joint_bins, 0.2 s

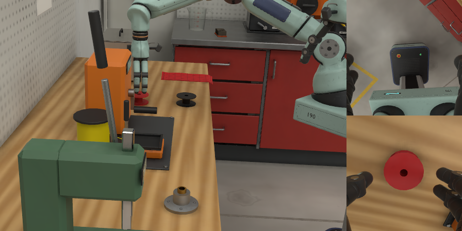R joints 55 41 10 58 -44 79 -119, 476 -780 81, 0 0 -100, 58 82 0, 100, tips 0 -62 176, 15 60 178, -15 60 178. L joints -37 20 -5 92 -44 95 98, 490 47 352, 0 0 -100, 0 -100 0, 152, tips 0 92 177, 15 -91 178, -15 -91 178. Torso joints 533. Camera 1707 712 699, -64 -67 -36, -73 68 4

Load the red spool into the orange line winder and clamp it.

129 133 128 131 130 118 133 147 128 134 128 128 123 128 128 123 128 128 128 128 128 128 128 128 255 128 128 128 128 128 128 128 128 128 128
